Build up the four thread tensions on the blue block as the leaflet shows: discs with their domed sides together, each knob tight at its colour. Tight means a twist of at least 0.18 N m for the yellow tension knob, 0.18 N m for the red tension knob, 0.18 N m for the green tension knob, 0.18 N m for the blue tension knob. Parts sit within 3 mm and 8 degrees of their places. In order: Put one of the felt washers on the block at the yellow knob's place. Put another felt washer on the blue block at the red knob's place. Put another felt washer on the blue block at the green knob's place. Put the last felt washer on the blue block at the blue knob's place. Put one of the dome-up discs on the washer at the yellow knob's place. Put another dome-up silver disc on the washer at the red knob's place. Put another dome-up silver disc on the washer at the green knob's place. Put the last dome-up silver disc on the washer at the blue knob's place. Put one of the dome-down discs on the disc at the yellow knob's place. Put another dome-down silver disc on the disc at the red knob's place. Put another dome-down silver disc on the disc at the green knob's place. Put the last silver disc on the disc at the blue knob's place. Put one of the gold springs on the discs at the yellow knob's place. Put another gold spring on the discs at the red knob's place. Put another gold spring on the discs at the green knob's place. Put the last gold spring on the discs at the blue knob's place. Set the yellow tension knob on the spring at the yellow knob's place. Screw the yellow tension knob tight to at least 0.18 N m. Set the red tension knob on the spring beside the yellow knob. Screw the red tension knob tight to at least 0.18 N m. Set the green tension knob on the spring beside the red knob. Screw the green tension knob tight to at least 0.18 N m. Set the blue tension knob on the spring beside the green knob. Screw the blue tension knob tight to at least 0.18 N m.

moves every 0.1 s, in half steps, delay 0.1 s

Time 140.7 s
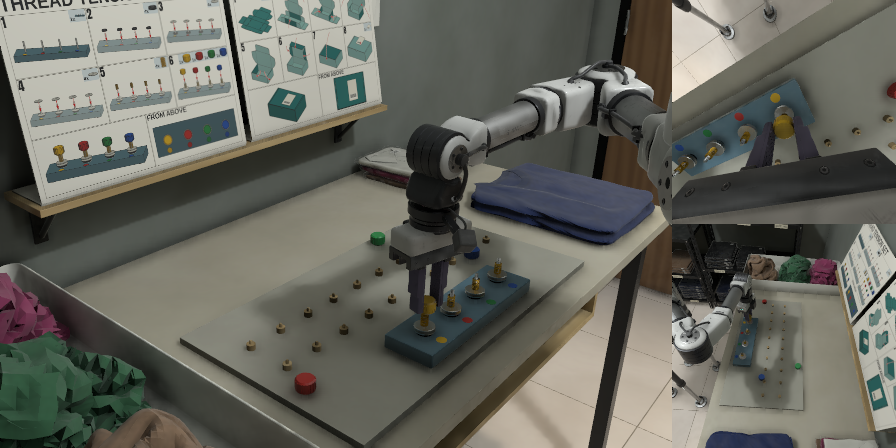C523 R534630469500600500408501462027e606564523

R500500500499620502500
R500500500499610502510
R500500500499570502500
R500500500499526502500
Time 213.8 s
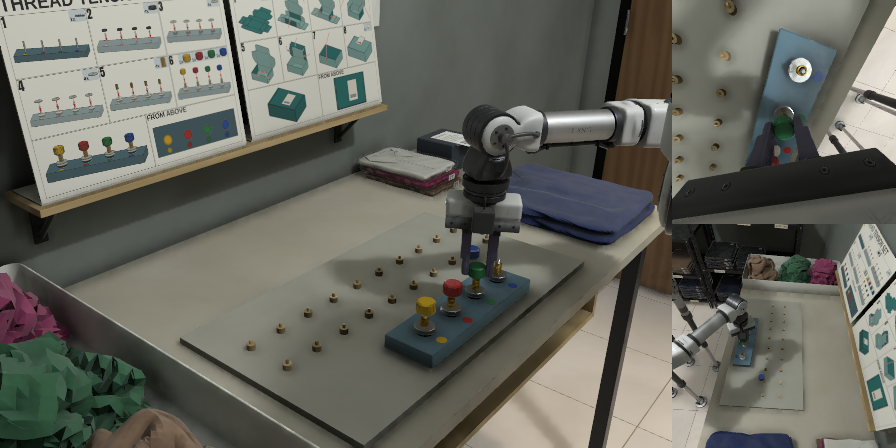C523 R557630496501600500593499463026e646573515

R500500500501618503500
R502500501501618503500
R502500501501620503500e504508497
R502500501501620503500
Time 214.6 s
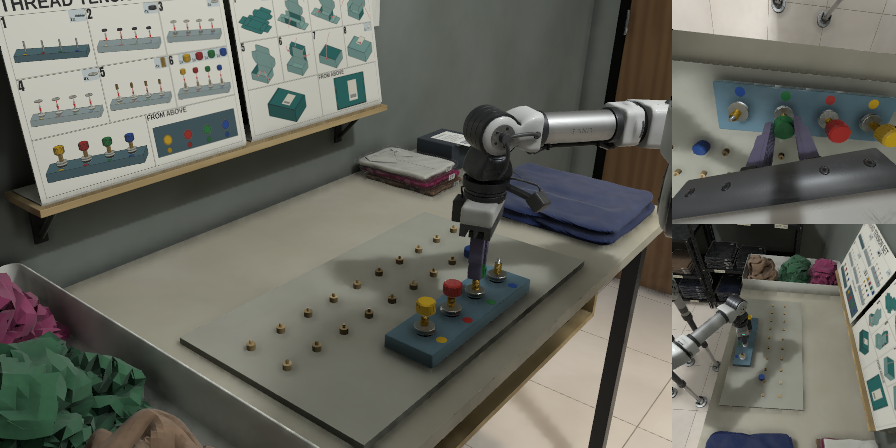C523 R557630496500600500444500417026e646574515

R500500500499620502500
R500500500499620502500e498504499
R500500500499620502500
R500500500499620502500
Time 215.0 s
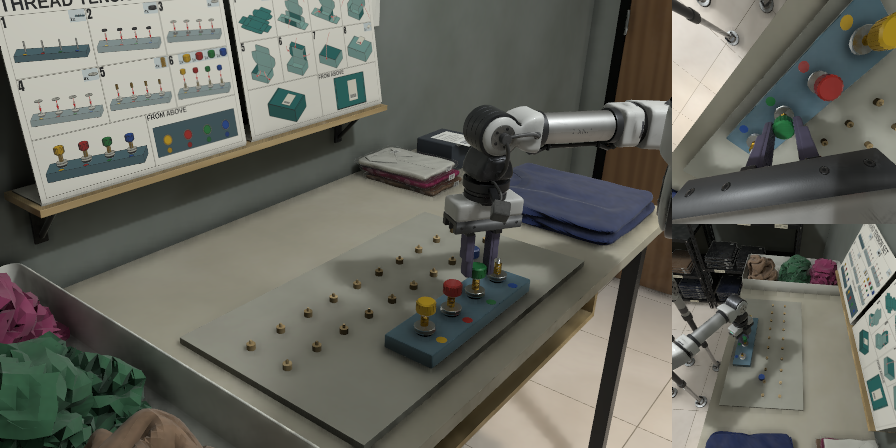C523 R557630496501600500400501492026e646574515

R500500500499620502500
R500500500499612502510e503508499
R500500500499570502500
hold
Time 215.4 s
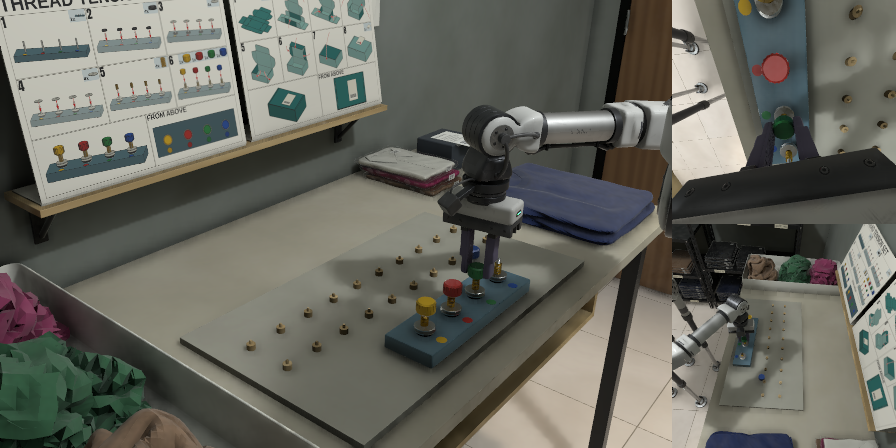C523 R557630496501600500427501568026e646575515

R500500500501504503500
hold
hold
R500500500500490500500
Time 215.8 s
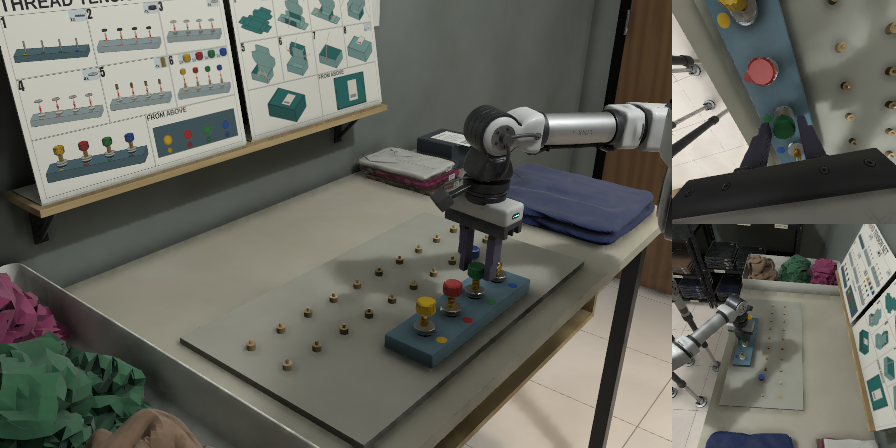C523 R557630496500600500430500572036e646575515

R500500500500450500500
R500500500500406500500
R500500500501384498500
R500500500501380498500
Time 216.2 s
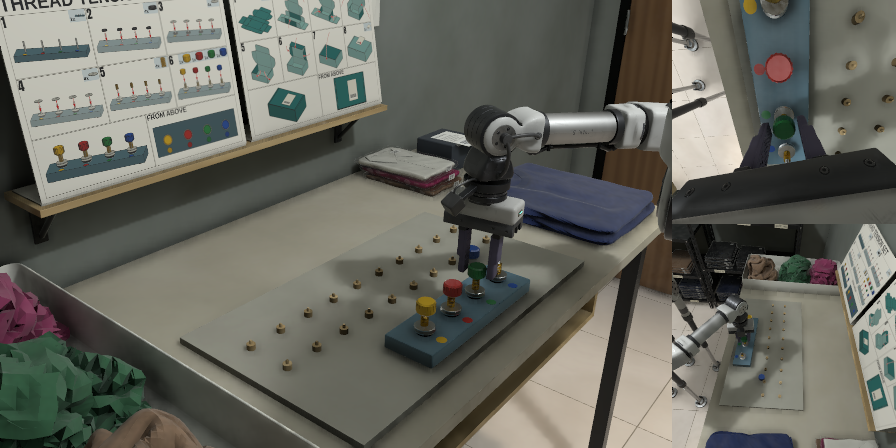C523 R557630496500600500409500542036e646575515

R500500500501380498500e502502501
R500500500500382500500
R500500500500382500500
R500500500500380500500
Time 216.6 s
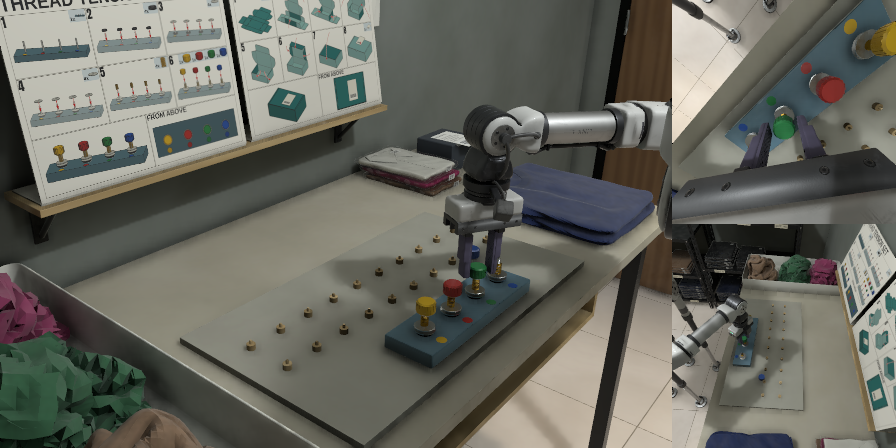C523 R557630496500600500416500446036e646574515

R500498500503380499500
R500500500503380499500e500504500
R500500500500380500500
R500500500500380500500
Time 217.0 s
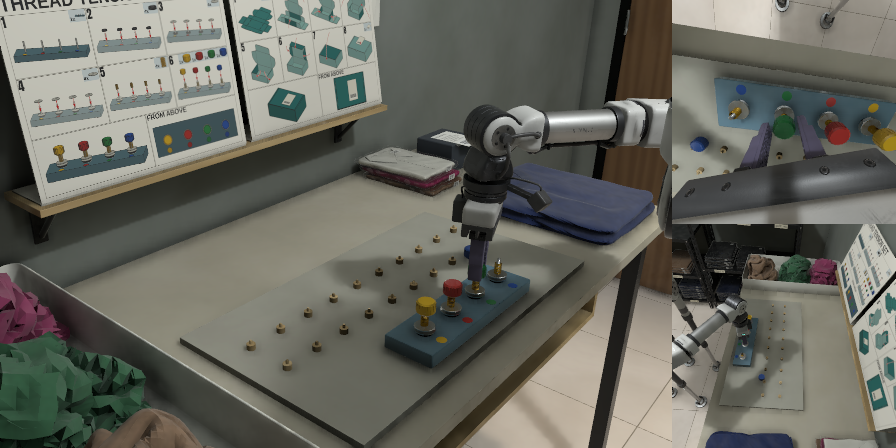C523 R557630496500600500479501402036e646574515

R500500500501382498500
R500500500501382498500e497502501
R500500500500380500500
R500500500500380500500
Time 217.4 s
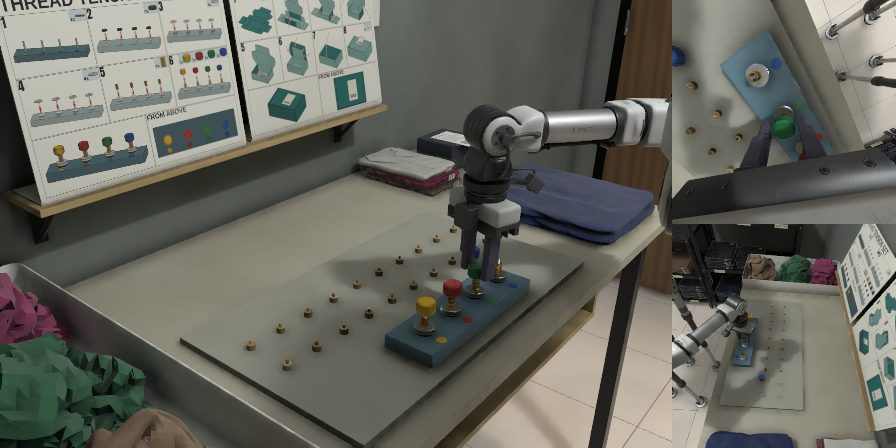C523 R557630496500600500571500429036e646573515

R500500500501380498500e499496502
R500500500501380498500
R500500500500380500500
R500498500500380500500e503504499
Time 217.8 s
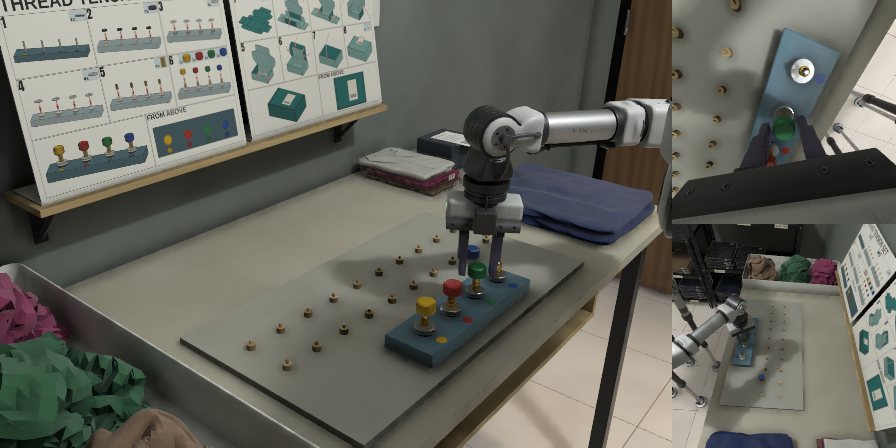C523 R557630496500600500599500511036e646572515

R500500500501382498500
R500500500501382498500
R500500500500380500500
R500500500500388500482e504500500
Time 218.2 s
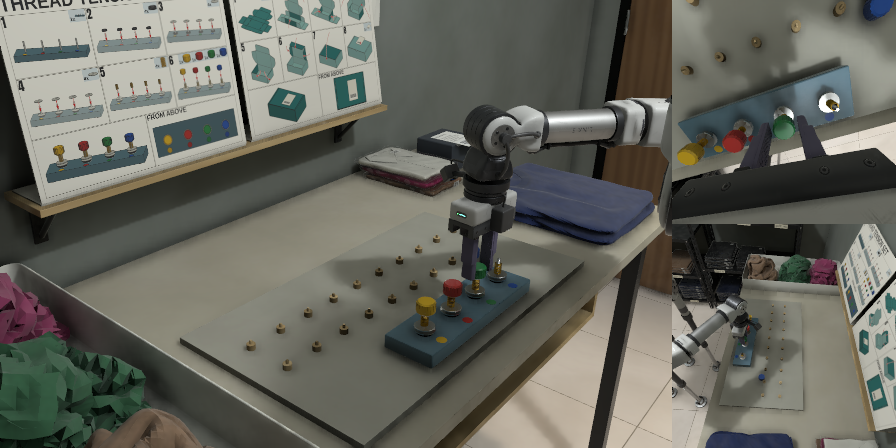C523 R557630496500600500563500578036e646572515

R500500500502430501500
R500500500500474500500
hold
hold
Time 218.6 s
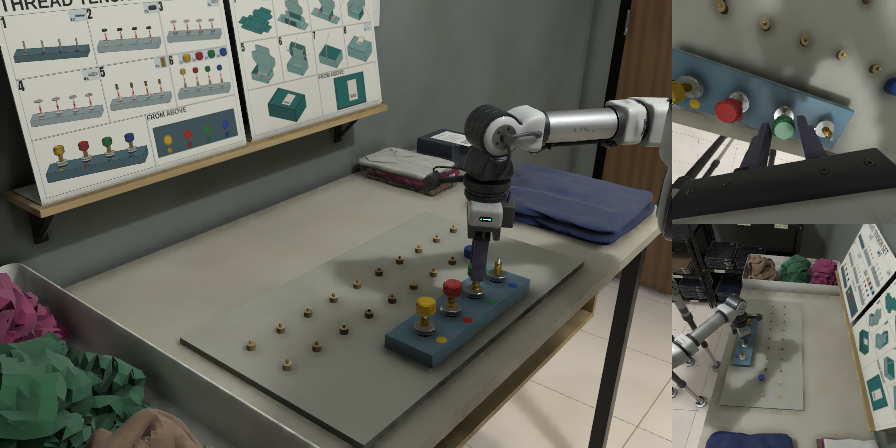C523 R557630496500600500514500599027e646572515

hold
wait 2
R500500500500550500500
R500500500500600500500e500502500
R500500500500618500500
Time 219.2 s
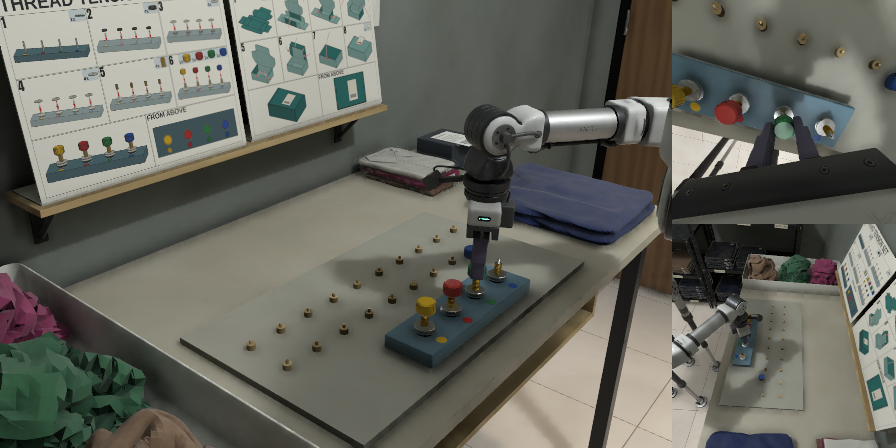C523 R557630496500600500538500592026e646572515

R500500500500618500500
R500500500499620502500e503504499
R500500500499620502500
R500500500499620502500
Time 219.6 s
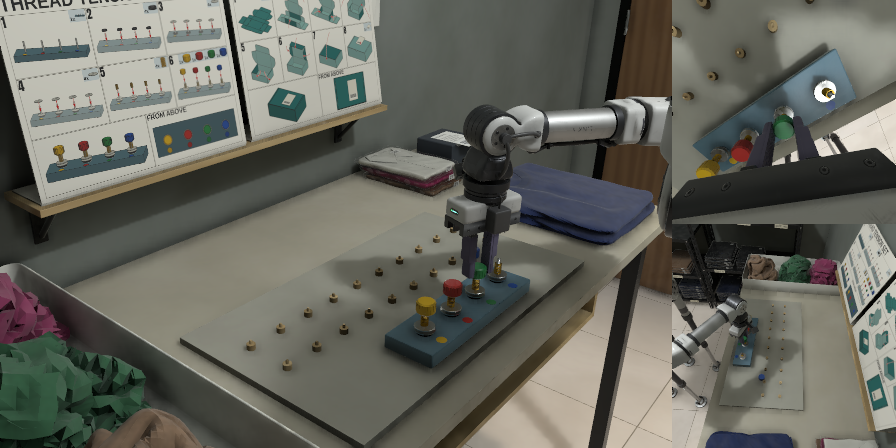C523 R557630496500600500596500529026e646572515

R500500500499620502500
R500500500499620502500
R500500500499620502500
R502500501501620503500
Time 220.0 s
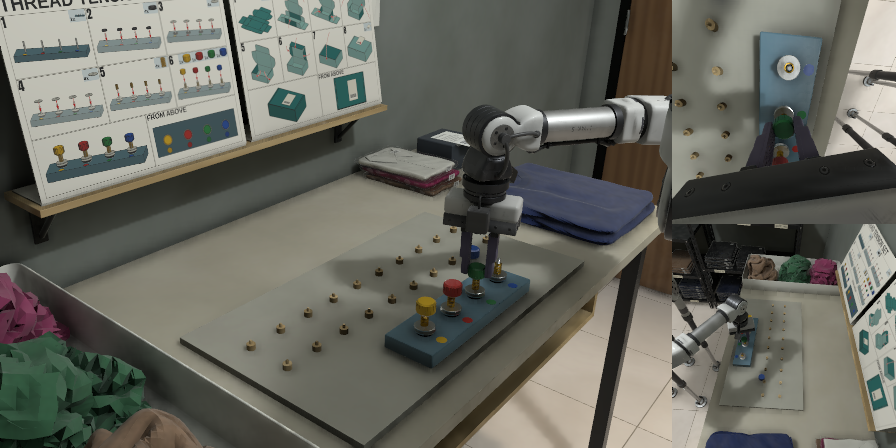C523 R557630496501600500582499443026e646571515

R502500501501620503500e506520497
R502500501501620503500
R502500501499620502500
R502500501500620500500
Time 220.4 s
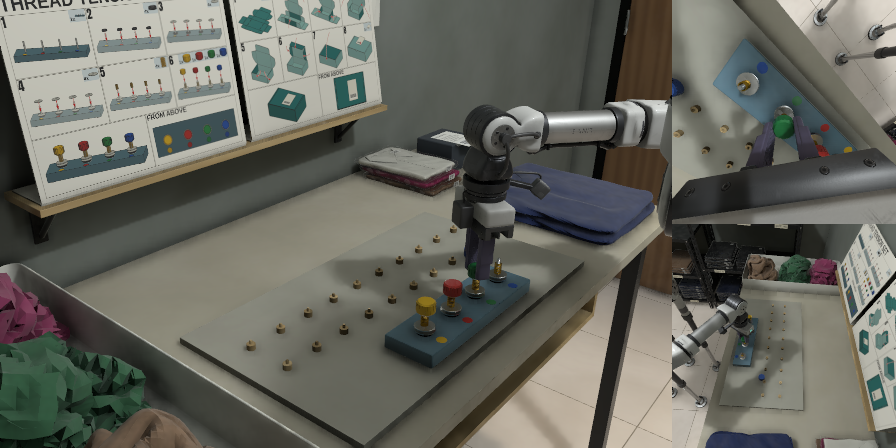C523 R557630496500600500507500400026e646573515

R502500501500620500500e500508500
R502500501500620500500
R502500501499618502500
R500500500499618502500
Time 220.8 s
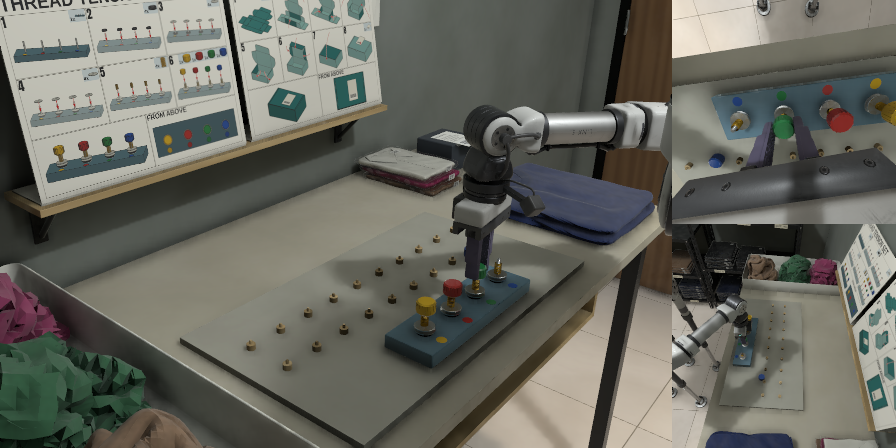C523 R557630496500600500435500424026e646574515

R500500500499620502500
R500500500499620502500
R500500500499620502500
R500500500498620504500e504510497
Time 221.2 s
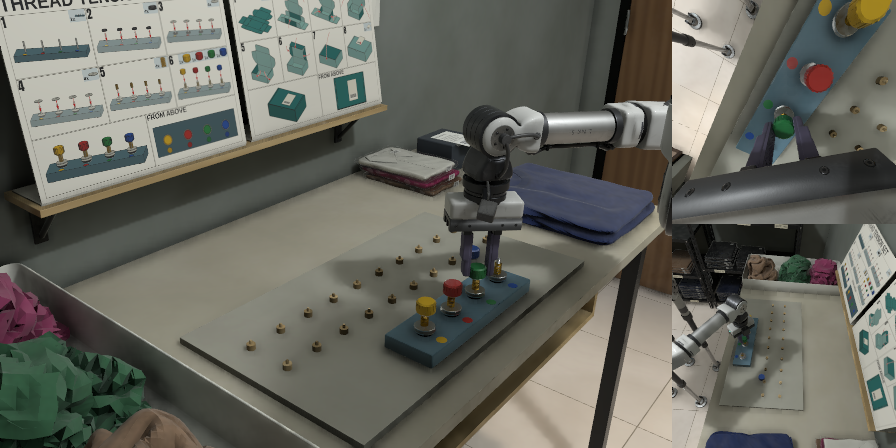C523 R557630496501600501401501514026e646574515

R500500500498612504510
R500500500499570502500
hold
R500500500502504501500
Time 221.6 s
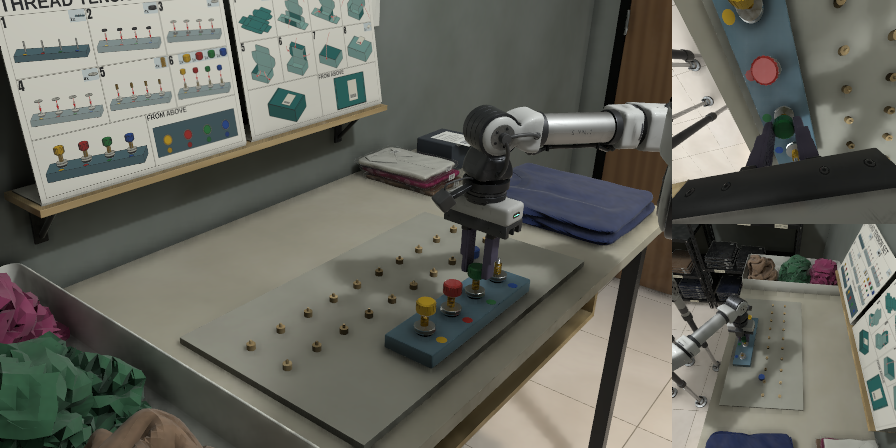C523 R557630496500600500429501570026e646575515

hold
R500500500500500500500
R500500500500492500500
R500500500500450500500
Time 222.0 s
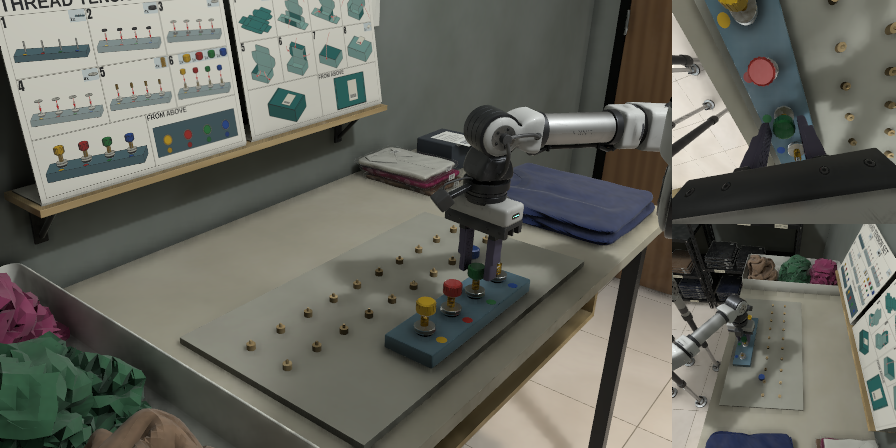C523 R557630496500600500430500571036e646575515

R500500500500406500500e503502499
R500500500500386500500
R500500500501384498500
R500500500501382498500
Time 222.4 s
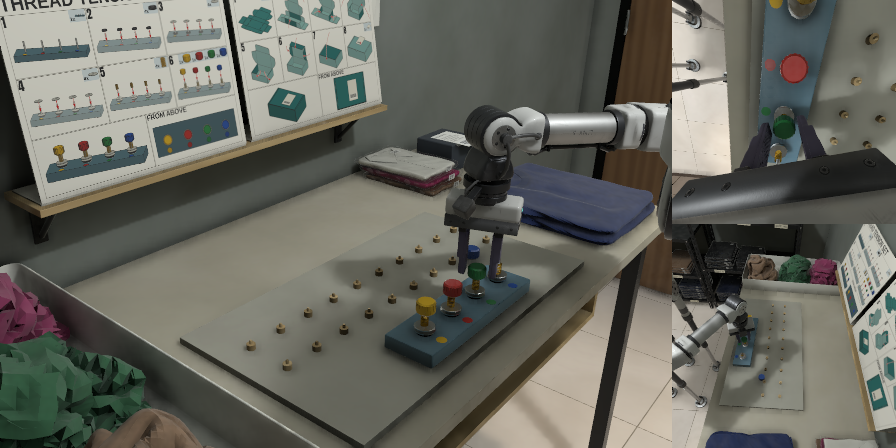C523 R557630496500600500402500521036e646575515

R500500500500382500500
R500500500500382500500e503502499
R500500500501382498500
R500500500503382499500
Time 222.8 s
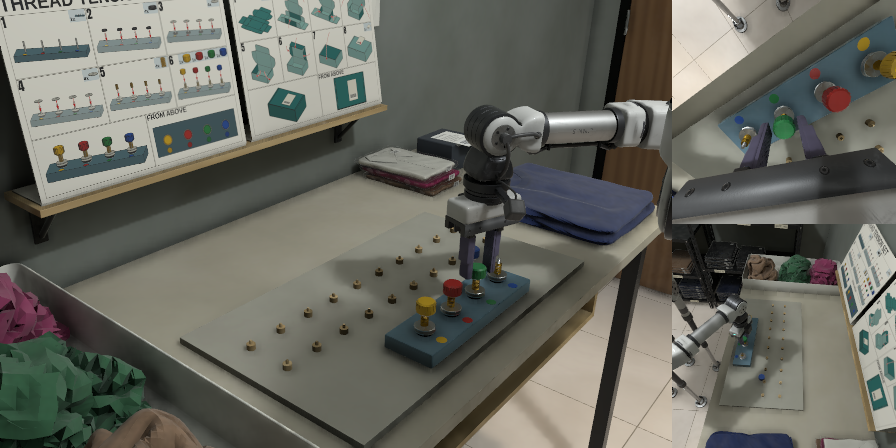C523 R557630496500600500428500430036e646574515

R500500500500382500500
R500500500500382500500
R500500500500382500500e503502499
R500500500501382498500
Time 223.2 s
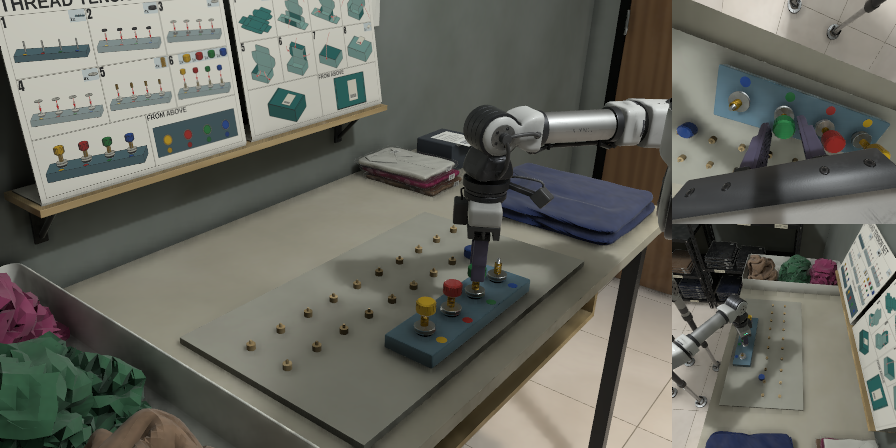C523 R557630496500600500497500400036e646573515

R500500500501384498500
R500500500500384500500e503506499
R500500500500382500500
R500500500502382501500
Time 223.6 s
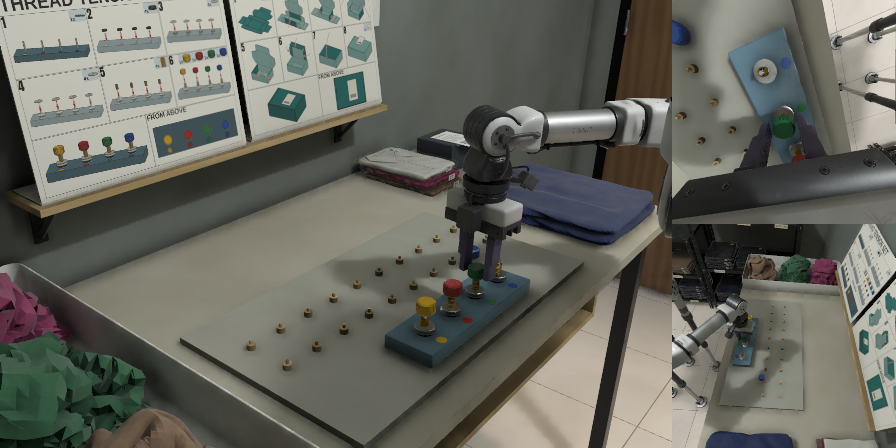C523 R557630496500600500582500443036e646573515

R500500500503382499500
R500500500501382498500e497500501
R500500500501382498500
R500500500500382500500
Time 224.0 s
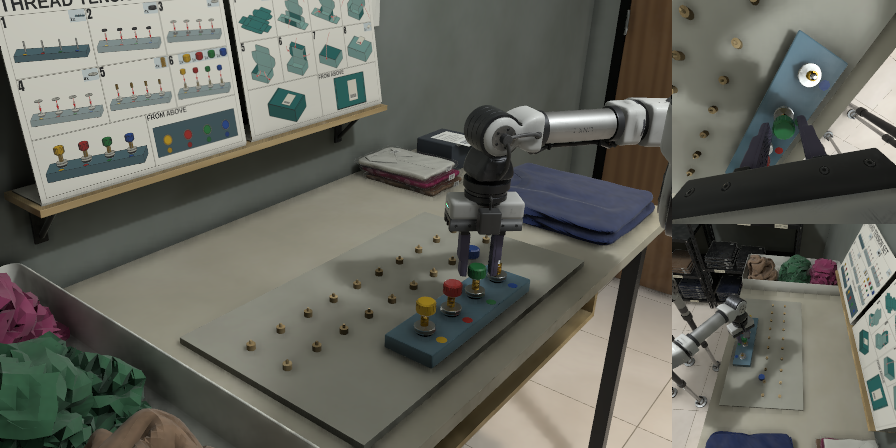C523 R557630496500600500596500527036e646573515

R500500500500390500482e503502499
R500500500500432500500
R500500500501476498500
hold
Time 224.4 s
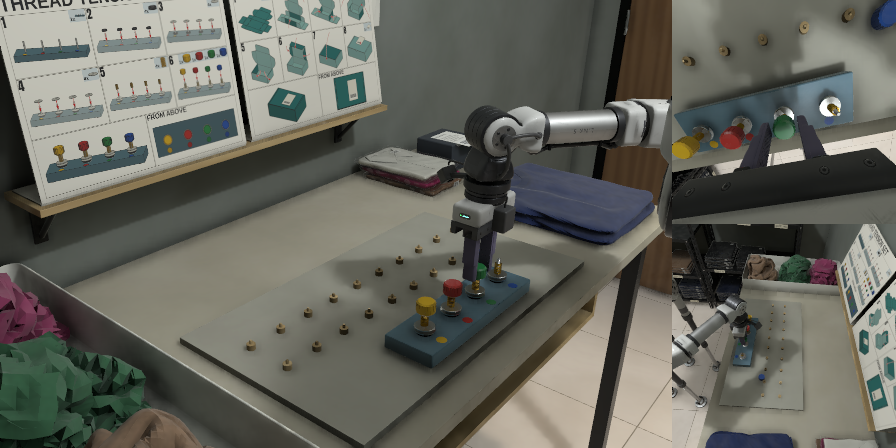C523 R557630496500600500562500579032e646573515

R500500500500500500500
hold
hold
R500500500500500500490
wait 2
R500500500500544500500
R500500500500590500500
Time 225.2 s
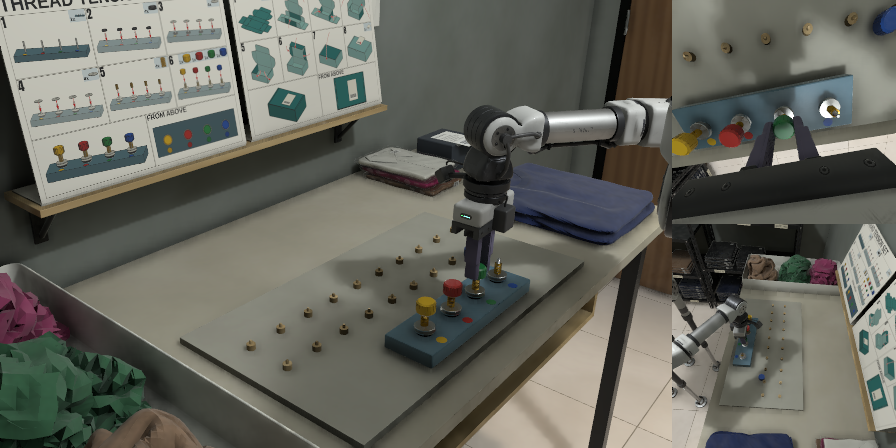C523 R557630496500600500561500579026e646573515

R500500500499608502500
R500500500499608502500e503506499
R500500500499608502500
R500500500499610502500
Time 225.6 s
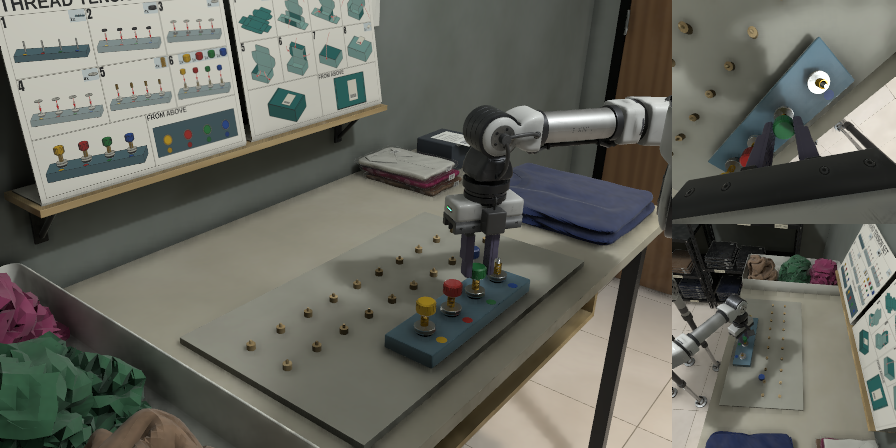C523 R557630496501600500600499508026e646572515

R500500500499610502500
R500500500499608502500
R500500500501608503500
R500500500501610503500
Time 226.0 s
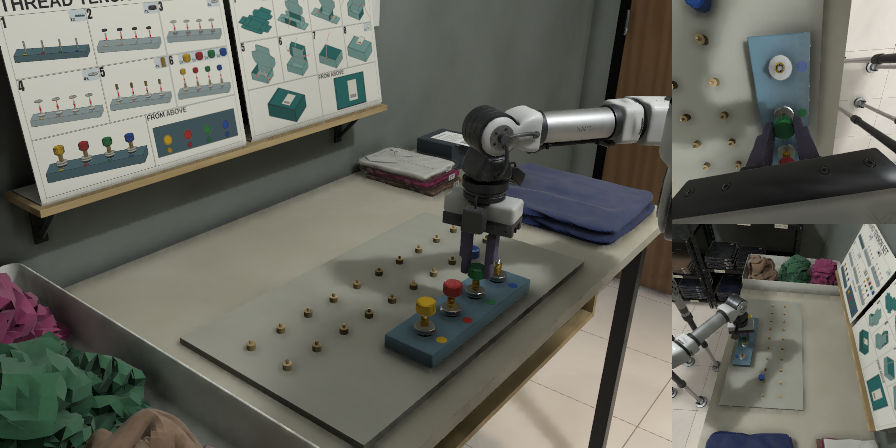C523 R557630496501600500581499441026e646572515

R502500501501610503500e506518497
R502500501501608503500
R502500501501608503500
R502500501500610500500
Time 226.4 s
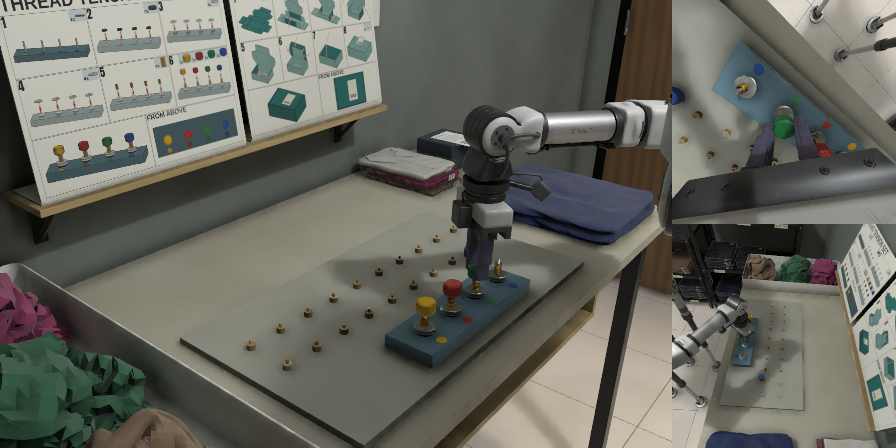C523 R557630496500600500512500401026e646573515

R502500501500610500500e500506500
R502500501500608500500
R500500500500608500500
R500500500499610502500
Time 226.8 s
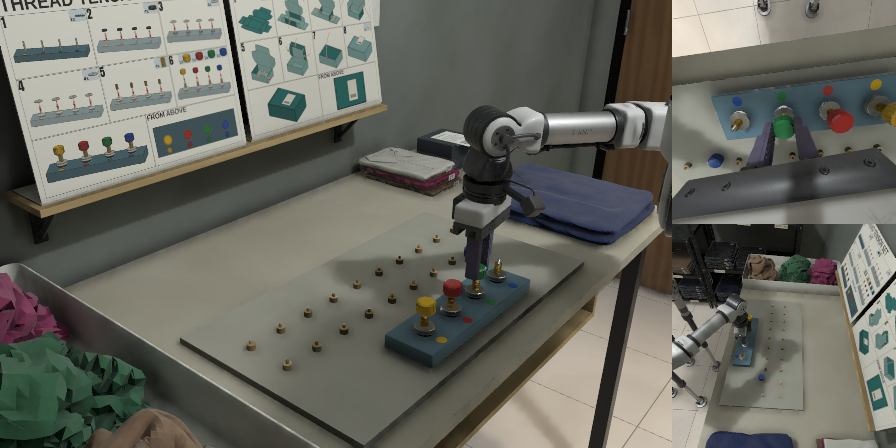C523 R557630496500600500436500423026e646574515

R500500500499610502500e503506499
R500500500499608502500
R500500500499610502500
R500500500499608502500e505510498
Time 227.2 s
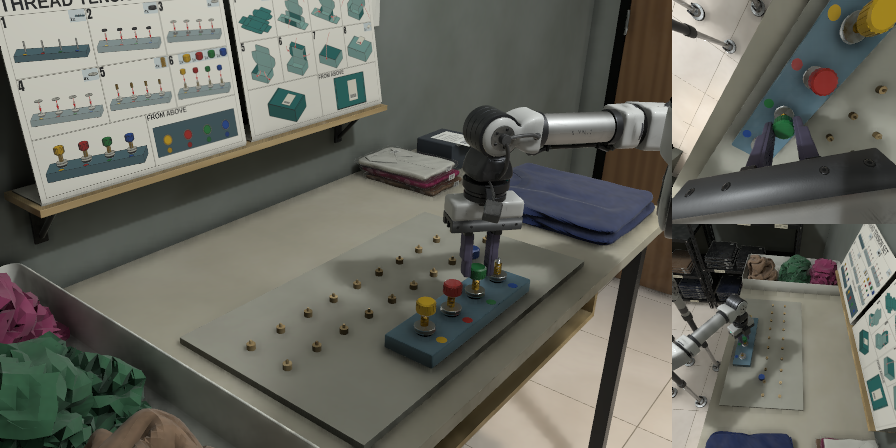C523 R557630496500600500400501493026e646575515

R500500500499598502500
R500500500499584502500
R500500500499564502500
R500500500500546500500
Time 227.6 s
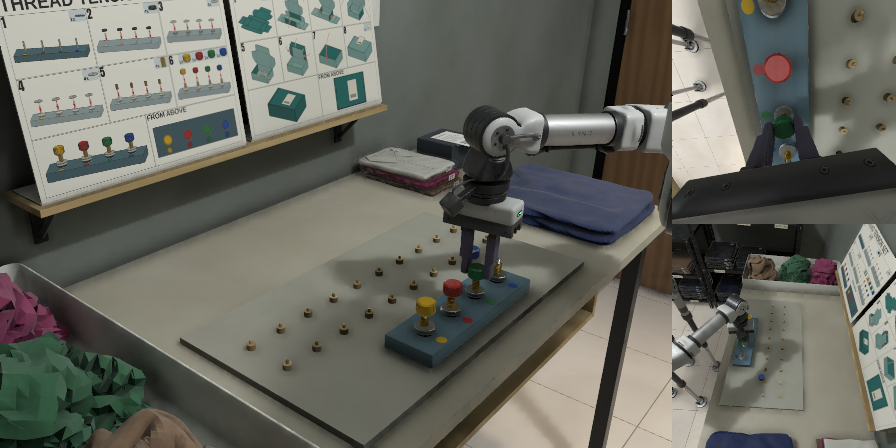C523 R557630496500600500422500563027e646576515

R502500501500528500500
hold
hold
R500500500500502500510
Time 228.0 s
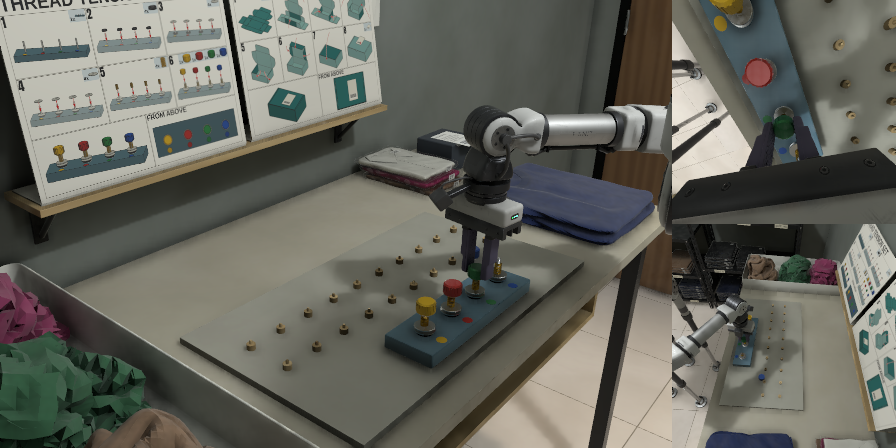C523 R557630496500600500433500574027e646576515

hold
hold
hold
hold
hold
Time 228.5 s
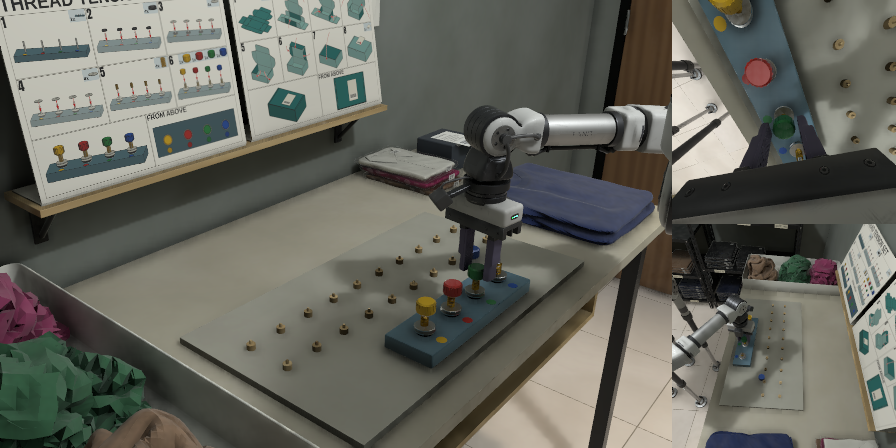C523 R557630496500600500433500574037e646576515

R500500500500498500500
R500492500500480500500
R500484500500456500500
R502476505500424500500
R503472515501400498505e504492500
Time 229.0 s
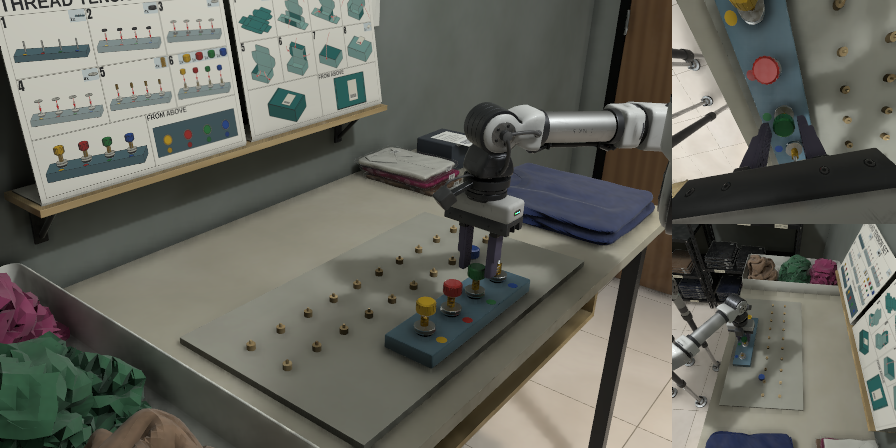C523 R557629496500600500422500563037e646575515

R505476534503390499500
R507488551500388500500
R509498565500386500500
R510508571501386498500
